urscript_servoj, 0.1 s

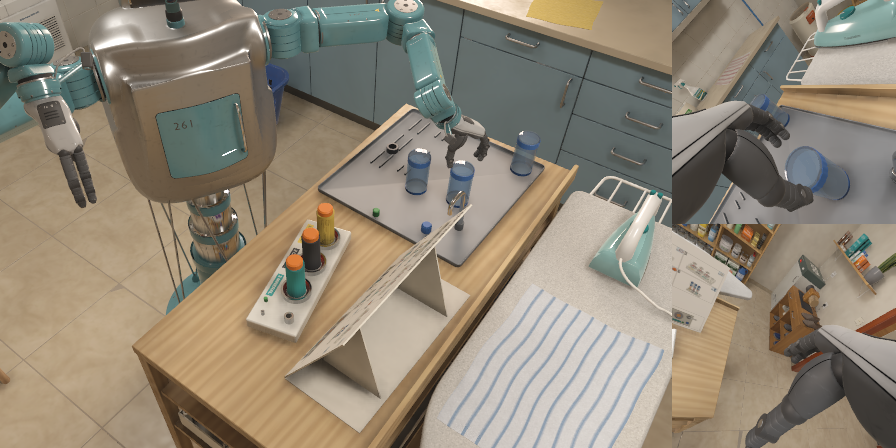R joints 107 53 -52 109 81 -111 49, 442 -273 443, 0 0 -100, 100 0 0, 96, tips 15 -12 123, 21 106 124, 4 106 125. L joints 96 83 -100 104 54 -95 111, 398 568 144, 0 0 -100, -2 -100 0, 66, tips 15 -6 124, 24 -87 125, 6 -87 125. Torso joints 365. Base. Camera 1342 -221 1142, -63 29 -72, 43 90 0
servoj([1.8654, 0.9194, -0.9002, 1.8942, 1.4123, -1.9435, 0.8555]) # right
rq_move(0) # right
set_thumb([0.015, -0.012, 0.123]) # right
set_index([0.021, 0.106, 0.124]) # right
set_middle([0.004, 0.106, 0.125]) # right
servoj([1.6832, 1.4505, -1.7505, 1.8164, 0.9344, -1.6585, 1.9397]) # left
rq_move(80) # left
set_thumb([0.015, -0.006, 0.124]) # left
set_index([0.024, -0.087, 0.125]) # left
set_middle([0.006, -0.087, 0.125]) # left
set_torso([0.365])
set_base([0.000, 0.000, 0.0000])

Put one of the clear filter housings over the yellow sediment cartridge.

servoj([1.6624, 1.4417, -1.7590, 1.8106, 0.9285, -1.6397, 1.9620]) # left
set_middle([0.006, -0.088, 0.125]) # left
